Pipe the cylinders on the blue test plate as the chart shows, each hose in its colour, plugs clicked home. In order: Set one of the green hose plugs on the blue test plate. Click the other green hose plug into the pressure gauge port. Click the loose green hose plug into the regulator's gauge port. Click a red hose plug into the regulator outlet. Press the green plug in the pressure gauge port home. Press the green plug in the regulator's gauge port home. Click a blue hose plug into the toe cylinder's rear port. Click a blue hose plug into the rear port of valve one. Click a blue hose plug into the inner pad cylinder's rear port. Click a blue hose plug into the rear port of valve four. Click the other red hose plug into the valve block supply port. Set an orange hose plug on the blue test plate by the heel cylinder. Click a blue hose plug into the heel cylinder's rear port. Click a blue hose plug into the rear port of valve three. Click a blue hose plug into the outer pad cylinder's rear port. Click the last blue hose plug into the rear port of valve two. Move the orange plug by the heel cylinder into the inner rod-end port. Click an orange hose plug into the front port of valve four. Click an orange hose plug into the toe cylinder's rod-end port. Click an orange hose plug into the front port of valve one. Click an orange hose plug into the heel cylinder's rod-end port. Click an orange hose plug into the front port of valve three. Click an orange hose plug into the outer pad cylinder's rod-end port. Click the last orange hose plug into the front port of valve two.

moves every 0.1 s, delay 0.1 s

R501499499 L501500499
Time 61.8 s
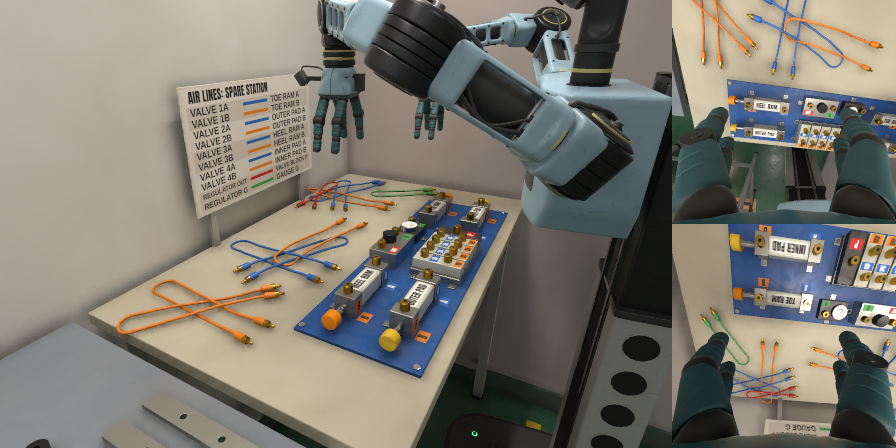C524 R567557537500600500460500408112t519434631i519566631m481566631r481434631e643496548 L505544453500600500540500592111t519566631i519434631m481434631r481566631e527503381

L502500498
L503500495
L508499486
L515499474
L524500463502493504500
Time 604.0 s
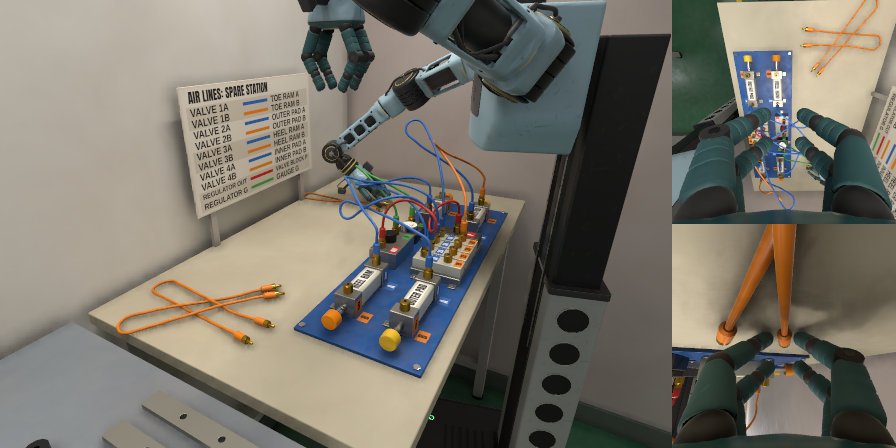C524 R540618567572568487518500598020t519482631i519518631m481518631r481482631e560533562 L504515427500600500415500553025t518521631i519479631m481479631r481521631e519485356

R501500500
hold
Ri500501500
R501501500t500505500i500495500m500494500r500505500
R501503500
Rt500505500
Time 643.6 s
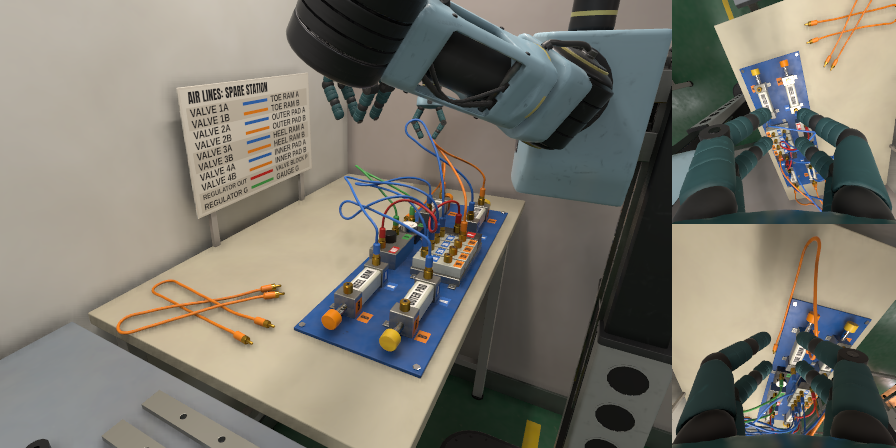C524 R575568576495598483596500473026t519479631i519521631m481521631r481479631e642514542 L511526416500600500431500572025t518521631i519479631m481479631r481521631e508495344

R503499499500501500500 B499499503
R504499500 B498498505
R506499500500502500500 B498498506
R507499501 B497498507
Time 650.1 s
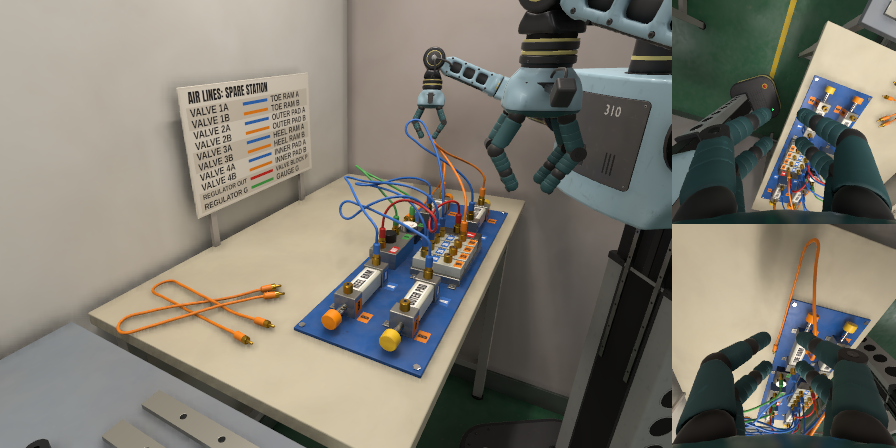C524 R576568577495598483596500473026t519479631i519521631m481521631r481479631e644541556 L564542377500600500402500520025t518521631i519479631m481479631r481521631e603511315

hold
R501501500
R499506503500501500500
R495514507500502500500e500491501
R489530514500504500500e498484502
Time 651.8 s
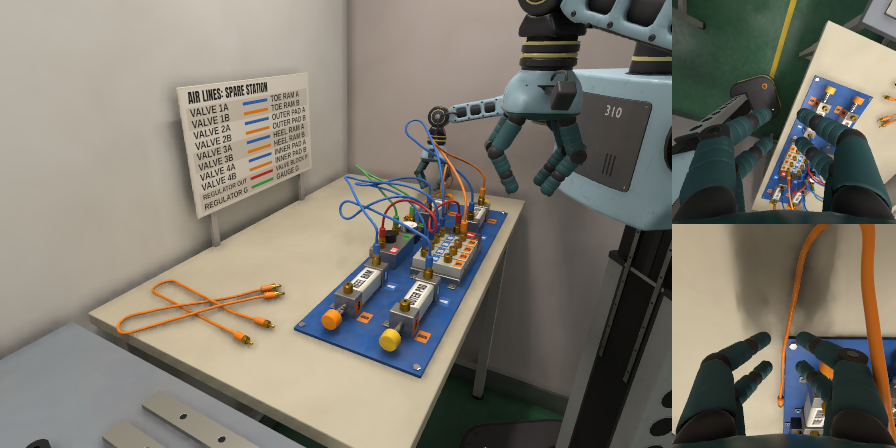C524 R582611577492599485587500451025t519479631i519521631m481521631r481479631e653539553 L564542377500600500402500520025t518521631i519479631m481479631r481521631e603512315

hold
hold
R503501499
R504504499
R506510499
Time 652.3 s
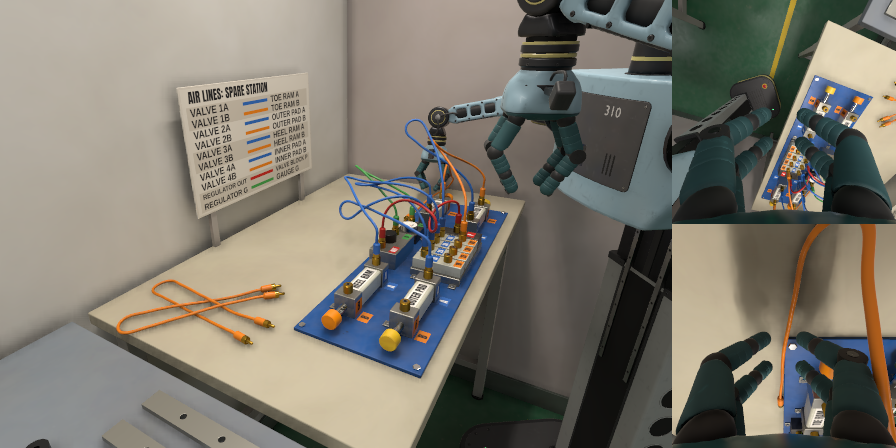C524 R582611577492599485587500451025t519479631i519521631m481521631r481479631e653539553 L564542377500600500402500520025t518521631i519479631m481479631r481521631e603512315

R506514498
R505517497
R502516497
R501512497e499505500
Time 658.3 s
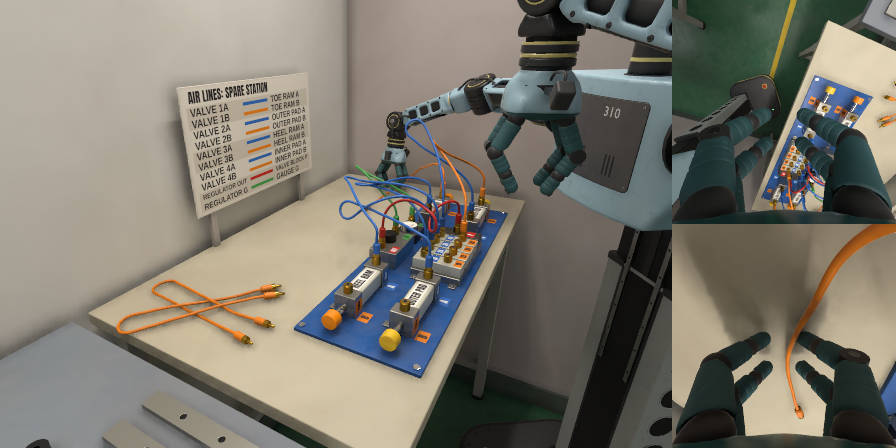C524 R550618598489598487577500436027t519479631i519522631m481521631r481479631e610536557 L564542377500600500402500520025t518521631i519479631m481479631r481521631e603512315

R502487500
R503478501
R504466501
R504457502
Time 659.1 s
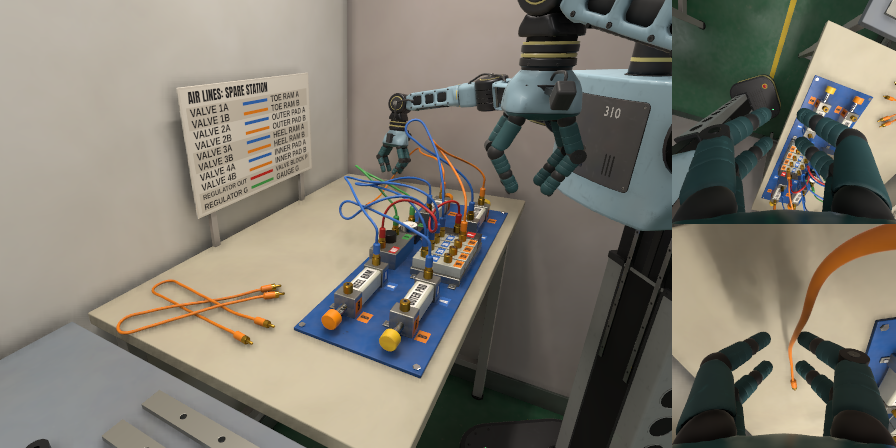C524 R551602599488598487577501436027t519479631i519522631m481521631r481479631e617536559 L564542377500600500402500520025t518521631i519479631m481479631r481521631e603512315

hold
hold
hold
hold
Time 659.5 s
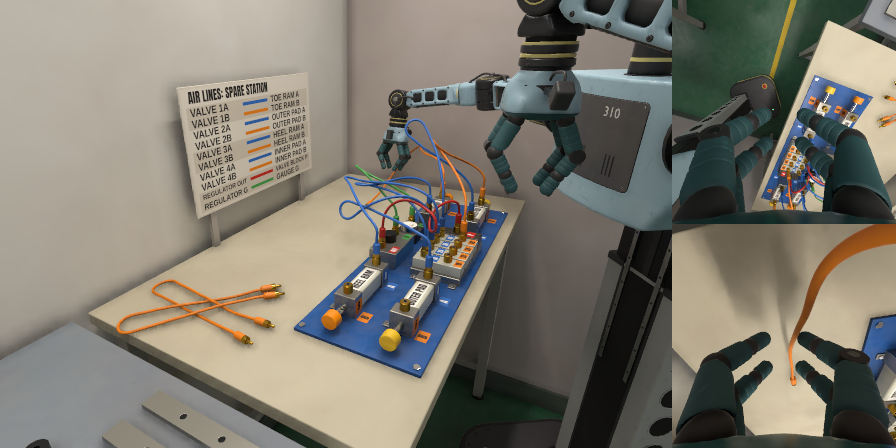C524 R552600600489598487577500436027t519479631i519522631m481521631r481479631e617535559 L564542377500600500402500520025t518521631i519479631m481479631r481521631e603512315

hold
R500499498
R500499497
hold
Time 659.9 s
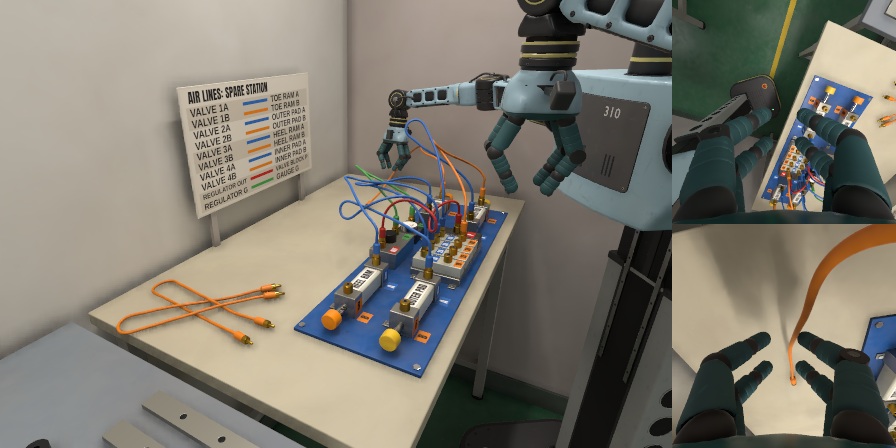C524 R551600600489598487577500436027t519479631i519522631m481521631r481479631e617535559 L564542377500600500402500520025t518521631i519479631m481479631r481521631e603512315

hold
hold
hold
hold
R501497499
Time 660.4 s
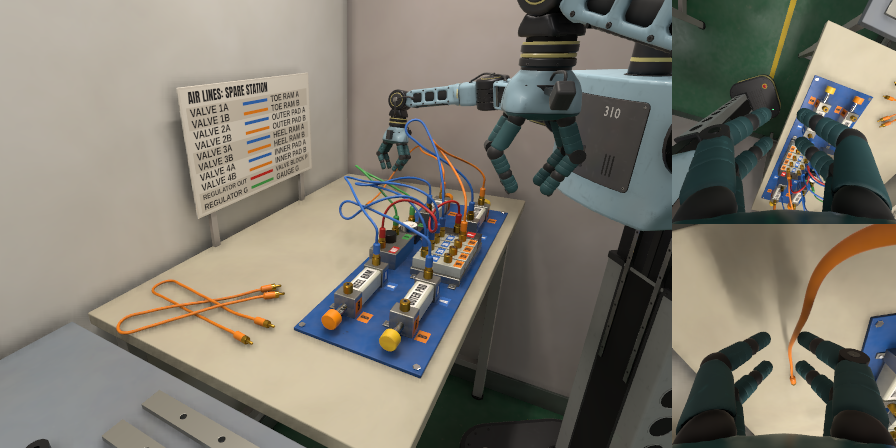C524 R551600599489598487577500436027t519479631i519522631m481521631r481479631e617535559 L564542377500600500402500520025t518521631i519479631m481479631r481521631e603512315

R501493498
R498485494
R493477487499500501500
R483477472493498505500
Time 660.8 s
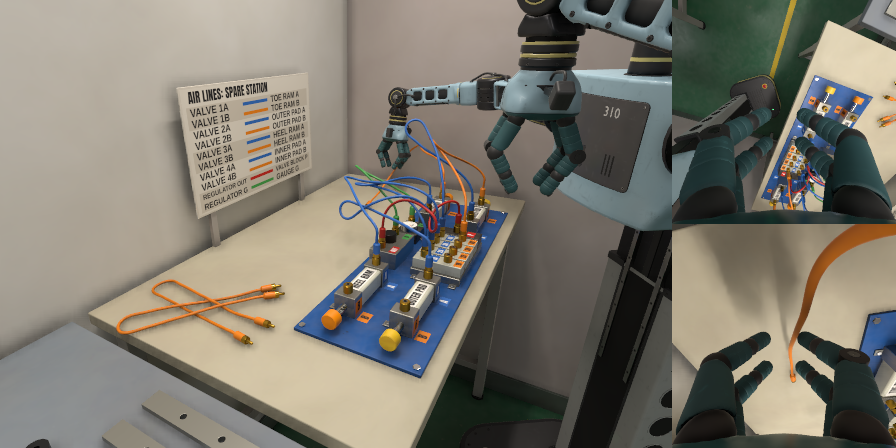C524 R551598598488598487577500436027t519479631i519522631m481521631r481479631e617535559 L564542377500600500402500520025t518521631i519479631m481479631r481521631e603512315

R474481457486496511500
R470488449478494517500
R471494448471493521500
R472502451467492523500
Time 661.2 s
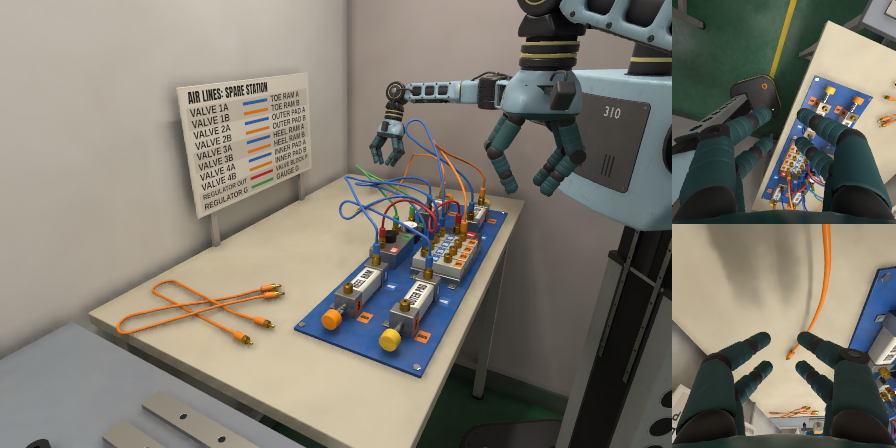C524 R542592585478593471580500440027t519479631i519522631m481521631r481479631e618535559 L564542377500600500402500520025t518521631i519479631m481479631r481521631e603512315

R473509454466493523500
R476519462471494520500
R480528470478497516500
R487530481487499510500
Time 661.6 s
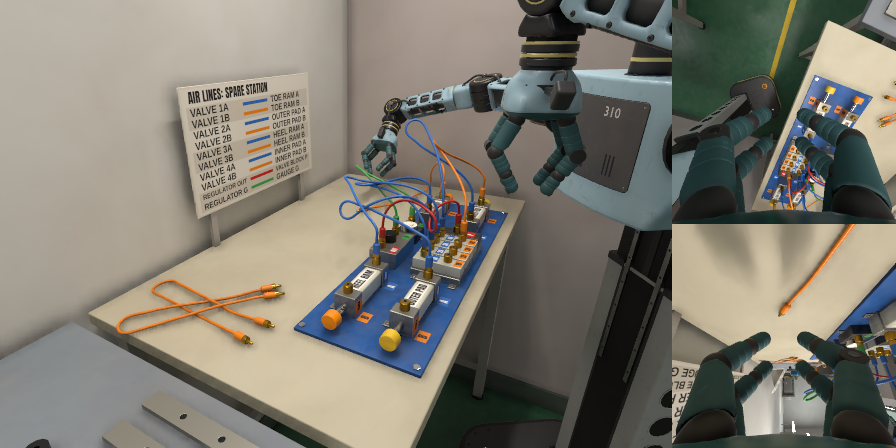C524 R533595569463569438585499447027t519479631i519522631m481521631r481479631e613536558 L564542377500600500402500520025t518521631i519479631m481479631r481521631e603512315

R494526489
R499517496
R501508498500500501500
hold
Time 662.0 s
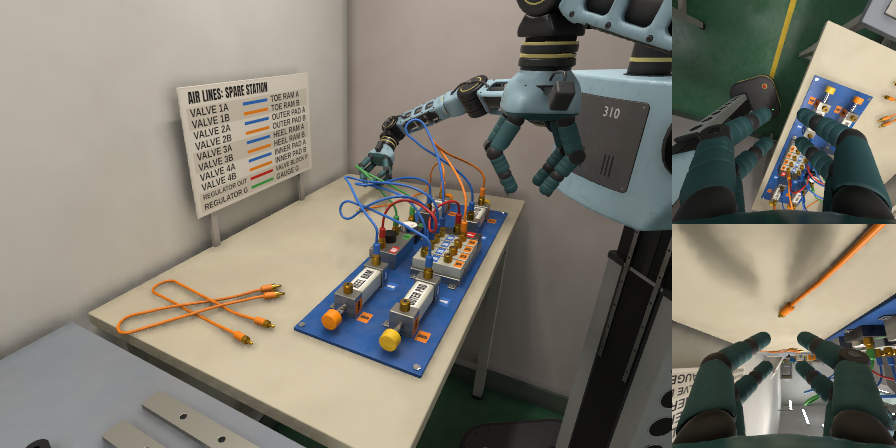C524 R530603566459561433585500448027t519479631i519522631m481521631r481479631e605538556 L564542377500600500402500520025t518521631i519479631m481479631r481521631e603512315

R501500499
hold
hold
R500499496500503500500
R500499493500508500500
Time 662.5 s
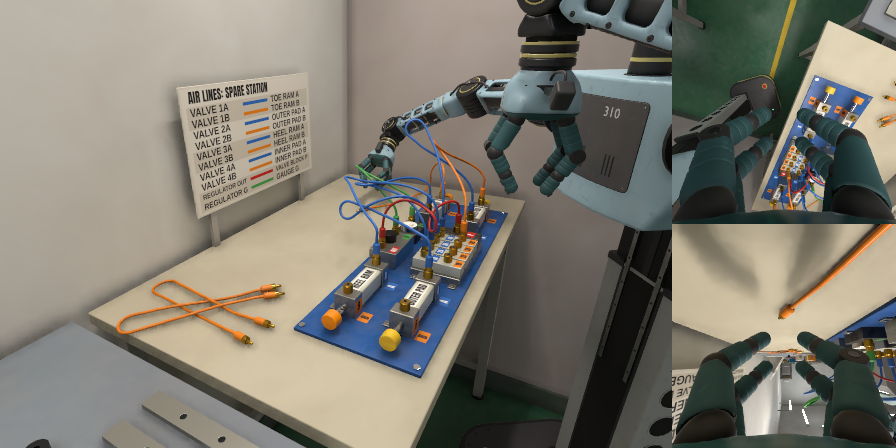C524 R530604566459562433585500448027t519479631i519522631m481521631r481479631e605538556 L564542377500600500402500520025t518521631i519479631m481479631r481521631e603512315

R499500487500516500500
R498500483500524500500
R497499479500529500500
R497497479500530501500
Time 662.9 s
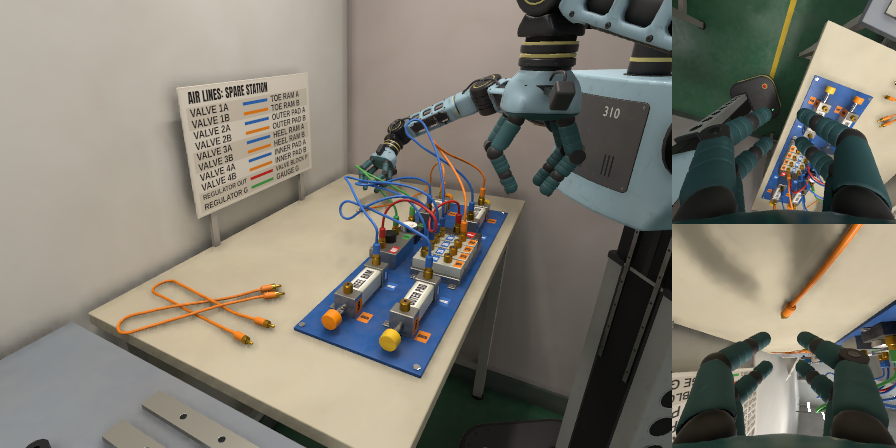C524 R529605562447562442574499433027t519479631i519522631m481521631r481479631e615537558 L564542377500600500402500520025t518521631i519479631m481479631r481521631e603512315

R497496481500525501500
R498497486500518501500
R499498491500510501500
hold
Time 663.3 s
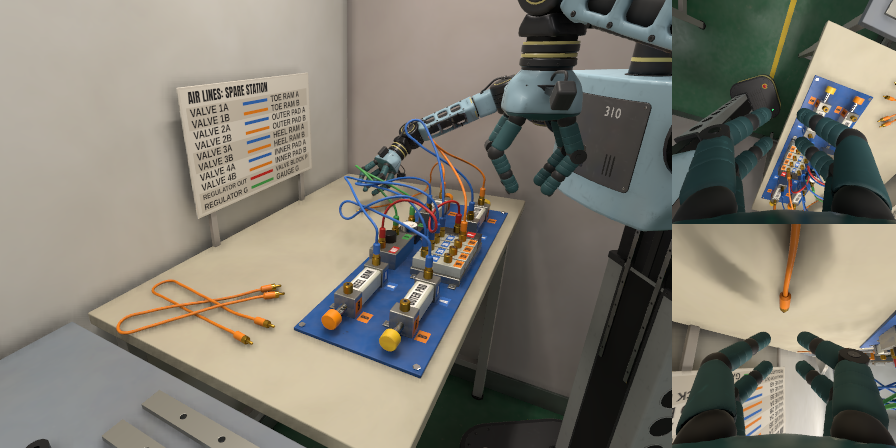C524 R527604557434562458553500415027t519479631i519522631m481521631r481479631e629537559 L564542377500600500402500520025t518521631i519479631m481479631r481521631e603512315

hold
hold
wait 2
R500501498t500501500r500501500
R499505498t500507498i500489497m500489497r500511497
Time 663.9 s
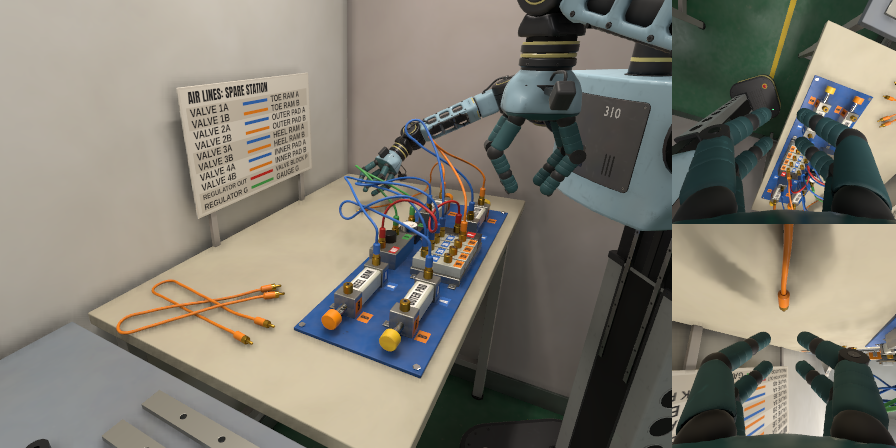C524 R527604556432561460551500414027t519479631i519522631m481521631r481479631e631536559 L564542377500600500402500520025t518521631i519479631m481479631r481521631e603512315

R497512497t500503500i500497500m500497500r500503500
R496519496t500509497i500485495m500485495r500515495
R495524495t500498501i500502501m500502501r500498501
R495527495t500498501m500504501r500496501
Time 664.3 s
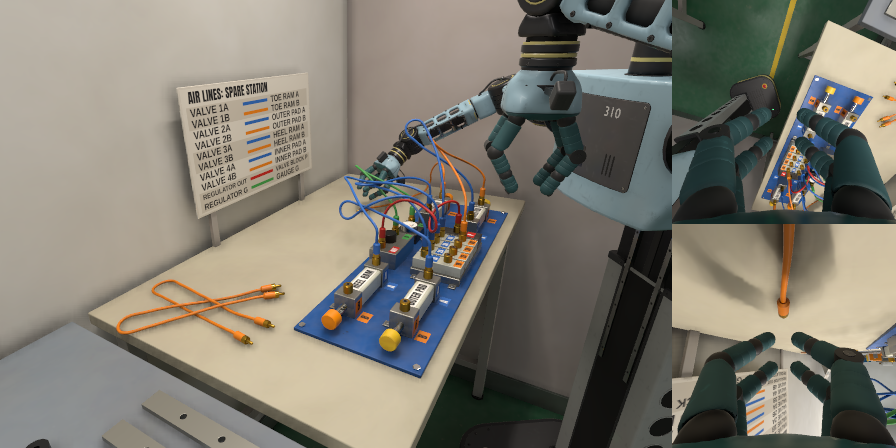C524 R526609555432561459552500414011t519485629i519513629m481512629r481488629e628537559 L564542377500600500402500520025t518521631i519479631m481479631r481521631e603512315

R497524496
R499519498
R501512499
R501507500
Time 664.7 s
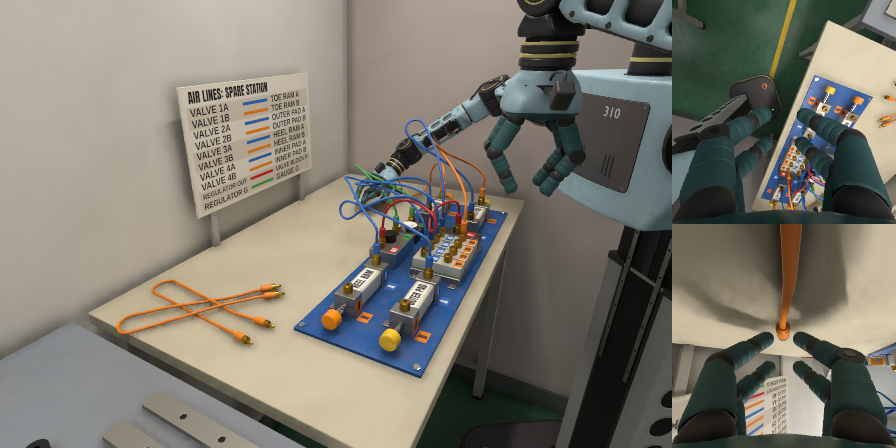C524 R524616554432561459551500414020t519482631i519518631m481518631r481482631e622538559 L564542377500600500402500520025t518521631i519479631m481479631r481521631e603512315

hold
R501501499
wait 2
R501502499t500505500i500496500m500496500r500505500
R501504499
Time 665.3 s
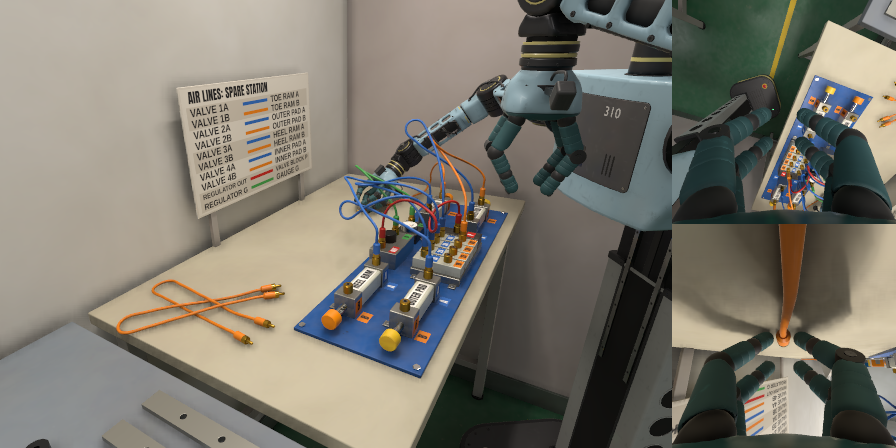C524 R525618555432561460551500414020t519482631i519518631m481518631r481482631e621538559 L564542377500600500402500520025t518521631i519479631m481479631r481521631e603512315

hold
Rt500505500i500496500m500496500r500505500
R500504501t500505500i500496500m500496500r500505500
Rt500505500
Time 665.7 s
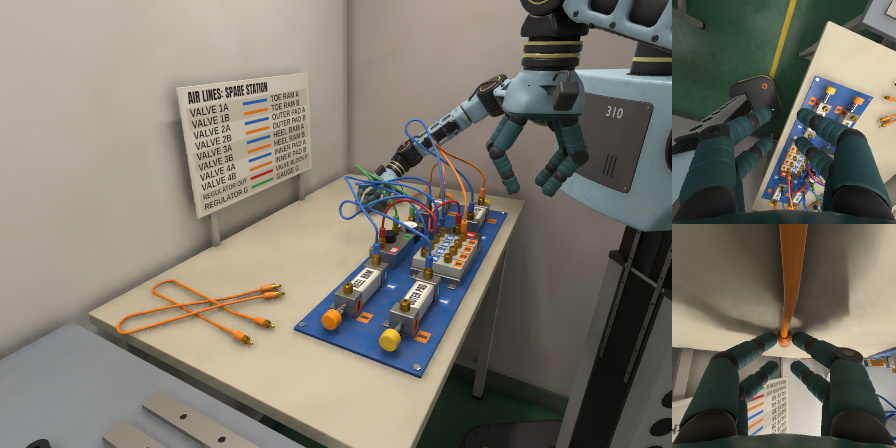C524 R525618554432561459551500414014t518486631i519516631m481515631r481486631e620538559 L565542376500600500402500520025t518521631i519479631m481479631r481521631e603512315

Rt501499499i500501500m500496500r500505500
Rt501499499m500496500r500505500
Rm500496500r500505500
Rm500496500r500504500
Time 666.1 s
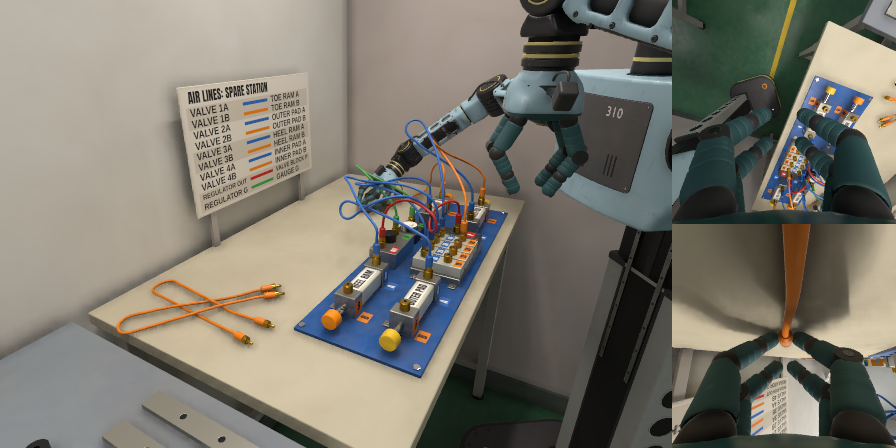C524 R525618554432561459551500414013t518487631i519516631m481510631r481492631e620538559 L565542376500600500402500520025t518521631i519479631m481479631r481521631e603512315

R501500501t500499501i500502501m500496501
R500493500501500499500m500496500e504496502
R498475498502496497500t500511495i500483493m500482490r500519489e510493502
R496454495505490493500t500525486i500464479m500466474r500536473
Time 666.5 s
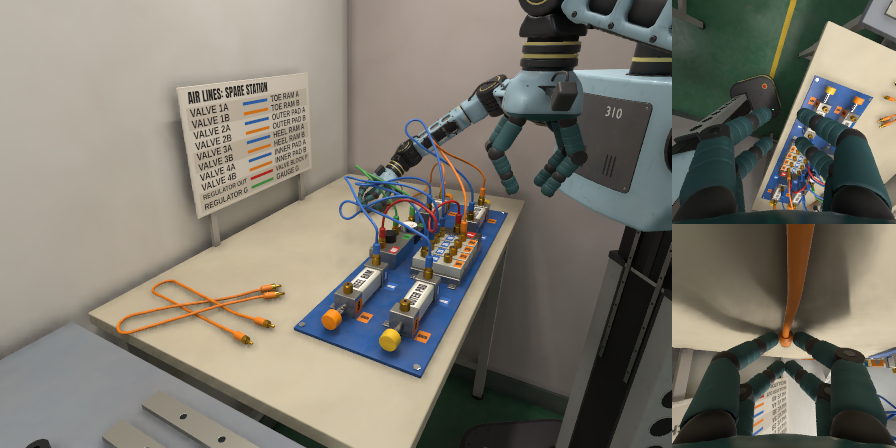C524 R524618554433562460551500414014t518487631i519517631m481508632r481494632e620538559 L564542377500600500402500520025t518521631i519479631m481479631r481521631e603512315

R493436491510483488500t500531478i500455465m500457459r500544457
R491427489516477482500t500497503i500504504m500499500r500501500
R488426488521473479500t500496505i500504505m500499501
R487428489524470478500t500497504
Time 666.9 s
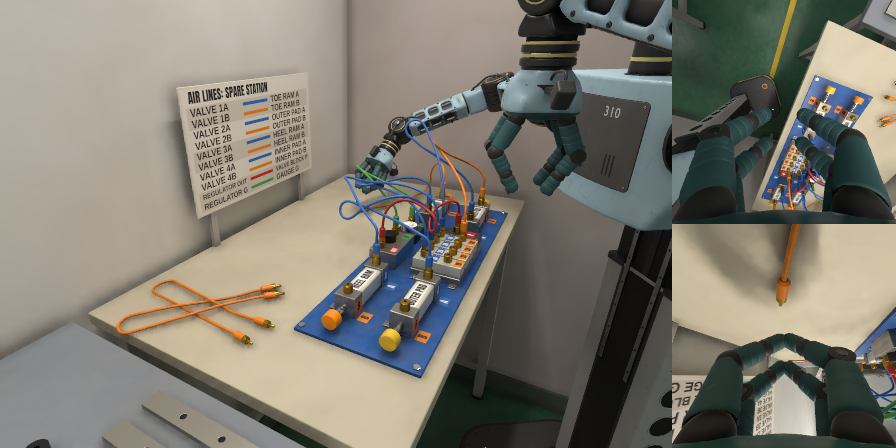C524 R523601551447572455565500424000t518496627i519506627m481505630r481496631e622535559 L565542377500600500402500520025t518521631i519479631m481479631r481521631e603512315

R488430488526468480500t500501502i500499502
R490430485527467483500t500504500i500496500r500502499
R494442484523472488500t500504498i500493497m500491496r500508496
R498463488515482493500t500517490i500475485m500472483r500527483
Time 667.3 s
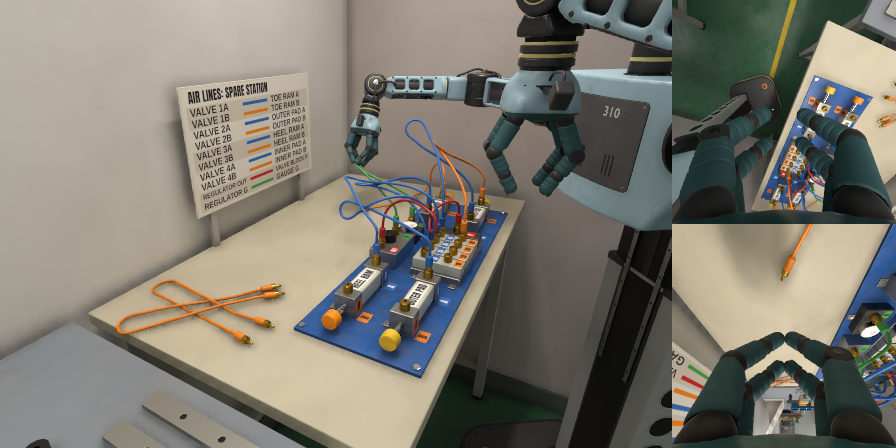C524 R519578548480592465588501452000t518494631i519508631m481507632r481494632e606533557 L564542377500600500402500520025t518521631i519479631m481479631r481521631e603512315

Rt500516491m500473484r500526484
Rt500509496i500486493m500483492r500517492
Rt500501500i500497499m500495498r500506498
Rt501500500r500505498
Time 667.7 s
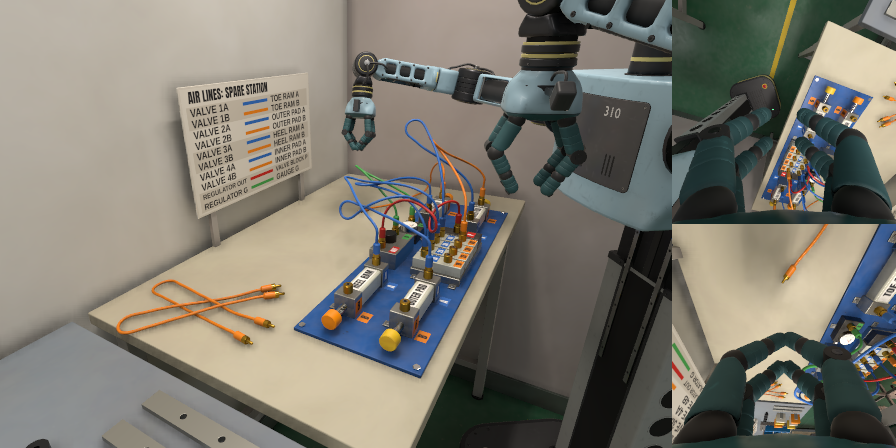C524 R518569545490596475594501466000t518496630i519506630m481505631r481495631e599530554 L564542377500600500402500520025t518521631i519479631m481479631r481521631e603512315

Ri500497498m500495497r500505497
R502501499499501500500t500500499i500498498m500496497r500504497
R504505501498503501500t500495500i500504500m500503499r500497499
R506512505494507503500t500487501i500512501m500513500r500487500
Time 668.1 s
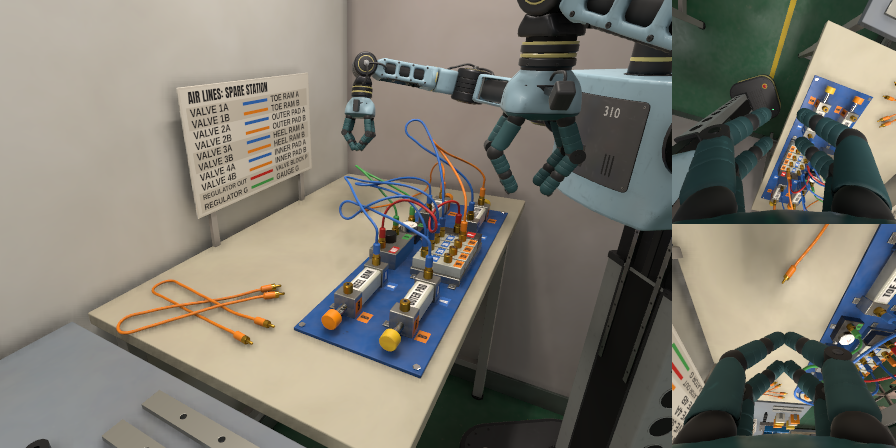C524 R518570545491596475594500466000t519494631i519507630m481506631r481494631e599530554 L564542377500600500402500520025t518521631i519479631m481479631r481521631e603512315

R510521510488514506500t500484501i500515501m500517500r500483500
R513530513483520509500t500488500m500514500r500486500
R516536516478527513500i500507500
R518540517475531517500t500499500i500502500m500503500r500498500
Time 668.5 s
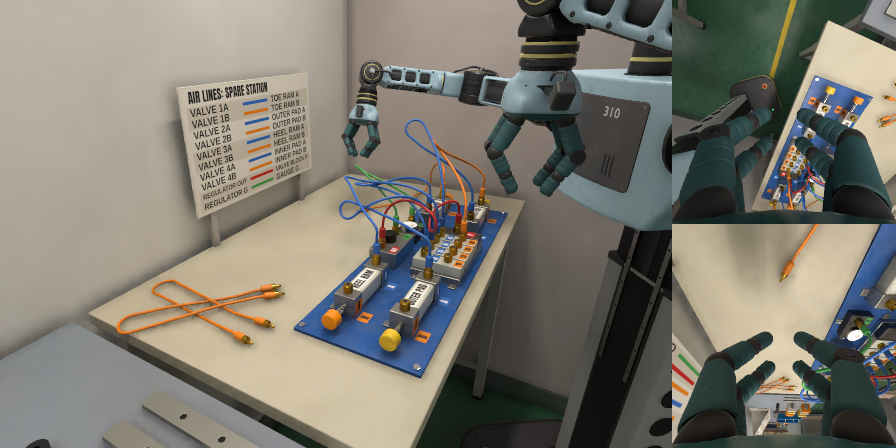C524 R520576548482593467589501454024t519479631i519520631m481520631r481480631e606532557 L564542377500600500402500520025t518521631i519479631m481479631r481521631e603512315

R519542517475534521500
R518544516478533522500m500499500
R516546514482529520500
R513545512488522515500e525508499 Le499501500
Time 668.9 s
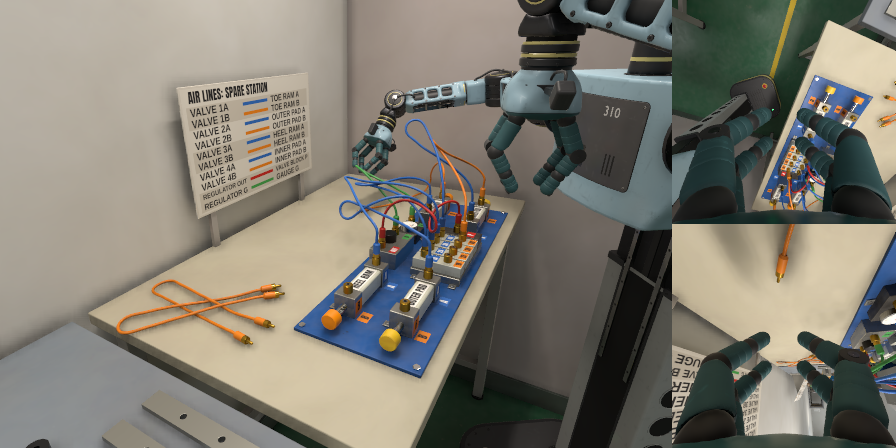C524 R525589552450574455568501426028t519478631i519522631m481522631r481478631e625533559 L564542377500600500402500520025t518521631i519479631m481479631r481521631e603512315

R510539508493514509500t500501500i500499500r500501500
R506529504
hold
R502507500
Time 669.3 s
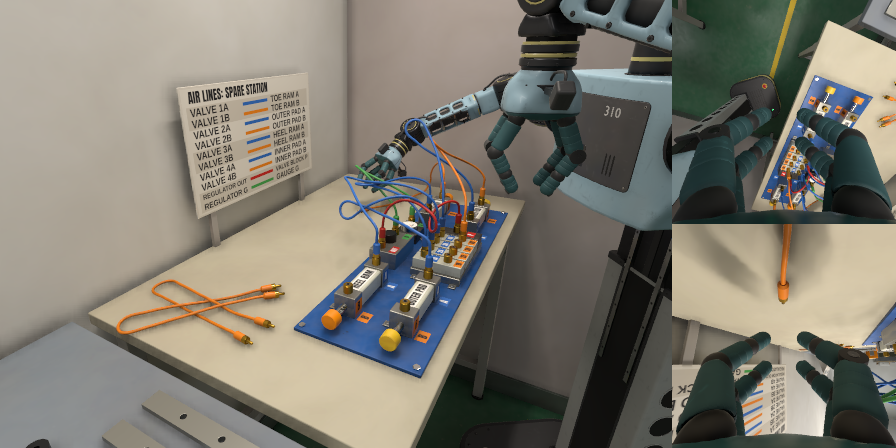C524 R527602556433562459552500415026t519479631i519521631m481522631r481478631e631535559 L564542377500600500402500520025t518521631i519479631m481479631r481521631e602512315

hold
hold
hold
R500502499t500502500i500498500m500497500r500503500
R499505498t500505499i500492498m500492498r500508498
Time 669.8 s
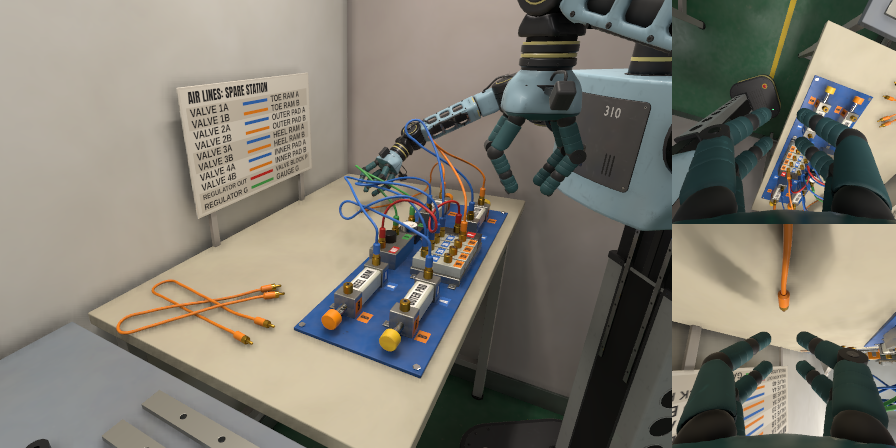C524 R528604556432561459551500414026t519479631i519521631m481522631r481479631e631536559 L564542377500600500402500520025t518521631i519479631m481479631r481521631e602512315

R497512497t500502500i500498500m500497500r500502500
R496518496t500507498i500489497m500490497r500510497
R495524495t500499501i500502501m500502501r500498501
R495527495
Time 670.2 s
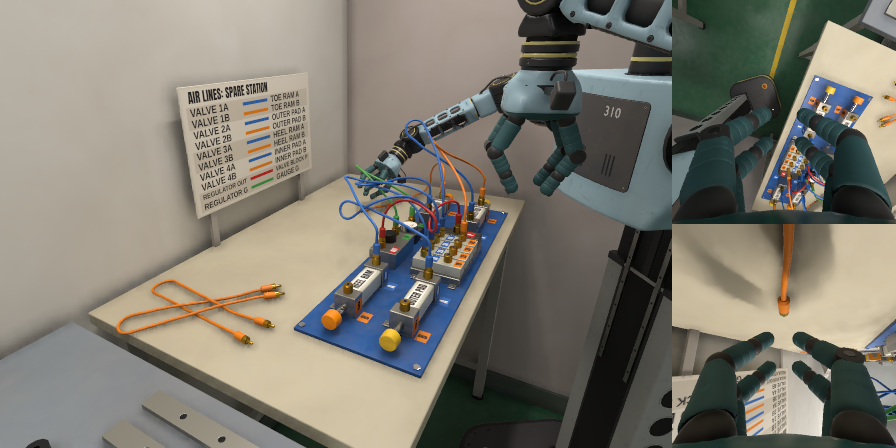C524 R527608555432561459552500414017t519483631i519516630m481516630r481484630e628536559 L564542377500600500402500520025t518521631i519479631m481479631r481521631e602512315

R497524497501500500500
R499519498t500498500
R501512499m500501500
R501507499
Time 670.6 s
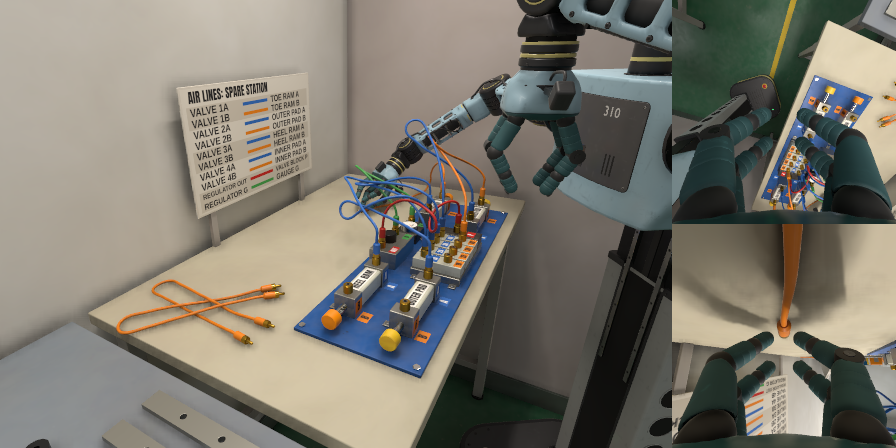C524 R525616554432561459552500414020t519482632i519518631m481518631r481482631e622537559 L564542377500600500402500520025t518521631i519479631m481479631r481521631e602512315

R501503499
R501501499
hold
hold
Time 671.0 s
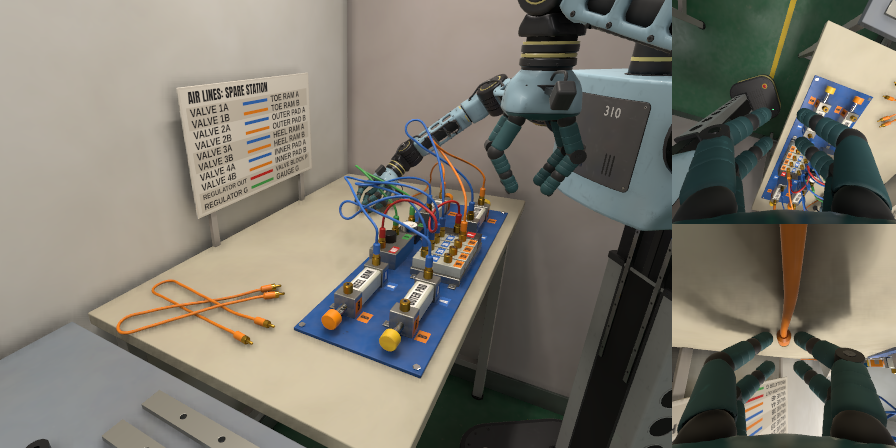C524 R525618554432561459552500414021t519481631i519518631m481519631r481482631e621538559 L564542377500600500402500520025t518521631i519479631m481479631r481521631e602512315

R501501499t500505500i500495500m500495500r500505500
R501503499
Rt500505500i500495500m500495500r500505500
Rt500506500i500494500m500495500r500505500
Ri500494500m500495500r500505500
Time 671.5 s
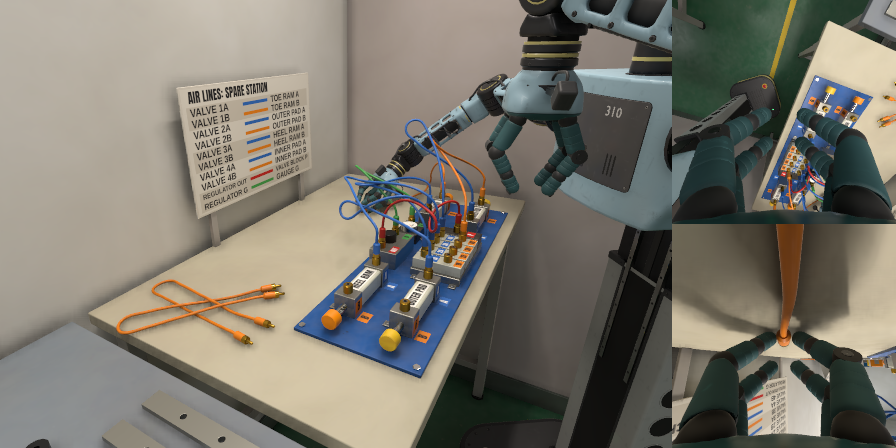C524 R525618554432561459552500414015t518485631i519516631m481514631r481486631e620538559 L565542376500600500402500520025t518521631i519479631m481479631r481521631e602512315

Rt500501500i500497500m500495500r500505500
R500503501i500499499m500495500r500505500
Rm500495500r500505500
Rm500495500r500505500
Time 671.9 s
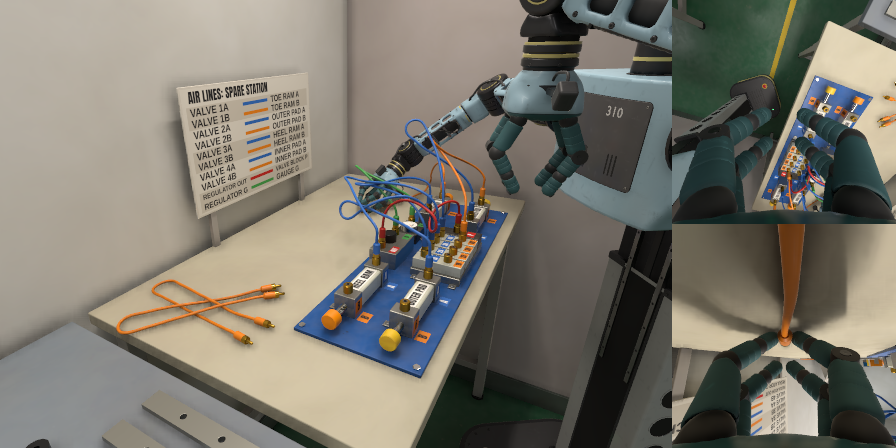C524 R525618554432561459552500414012t518487632i519515632m481509631r481491631e620538559 L565542376500600500402500520025t518521631i519479631m481479631r481521631e602512315

Rt500514494i500479491m500483490r500518490
Rt500525486i500462477m500467475r500533475
Rt500532478i500452462m500459460r500541460
Rt500530479m500460462
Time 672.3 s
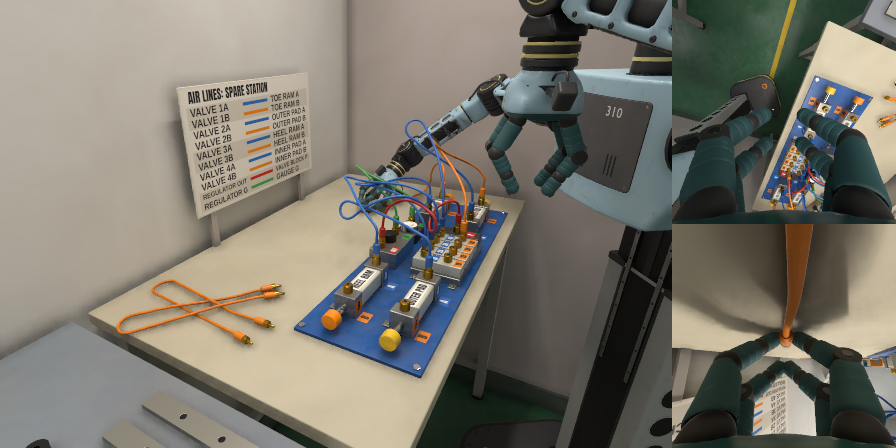C524 R525618554432561459552500414009t518490630i519515631m481505630r481495630e620538559 L565542376500600500402500520025t518521631i519479631m481479631r481521631e602512315

Rt500529481i500454463r500540462
Rm500461463
hold
R501501501
R501498501
